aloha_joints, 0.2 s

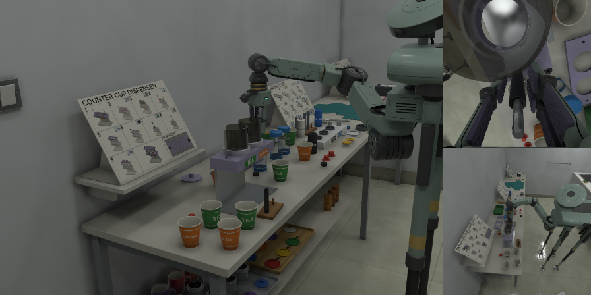R joints 58 112 -76 94 -66 101 -30, 717 -60 247, 0 1 -100, 94 -34 0, 28. Torso joints 606. Base. Camera -48 1406 682, 52 -80 -29, -85 -53 -4
[1.020, 1.957, -1.329, 1.633, -1.158, 1.763, -0.517, 0.23, 0.606, 0.000, 0.000, 0.000]

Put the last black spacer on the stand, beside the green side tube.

[1.011, 1.984, -1.307, 1.595, -1.136, 1.795, -0.529, 0.23, 0.606, 0.000, 0.000, 0.000]
